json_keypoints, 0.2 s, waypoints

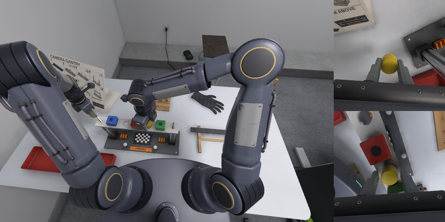R 319 89 231, 0 0 -100, 93 -38 0, 46. L 422 418 155, 0 -1 -100, -61 -79 1, 32. Base. Head 0 58. Camera 42 2 788, 53 0 -85, 0 -100 0
{"right": {"points": [319.4, 89.1, 350.7, 288.7, 101.3, 230.7, 349.8, 76.2, 230.7]}, "left": {"points": [422.0, 418.8, 274.7, 405.8, 397.5, 154.9, 437.4, 438.9, 154.6]}, "base": [0.0, 0.0, 0.000], "head": [0.002, 1.011]}

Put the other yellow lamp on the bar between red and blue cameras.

{"right": {"points": [320.0, 87.9, 368.2, 289.3, 101.3, 248.4, 350.4, 76.3, 248.1]}, "left": {"points": [421.8, 417.6, 274.9, 409.5, 402.1, 154.8, 433.5, 434.3, 155.0]}, "base": [-0.8, -0.1, 0.000], "head": [0.002, 1.009]}
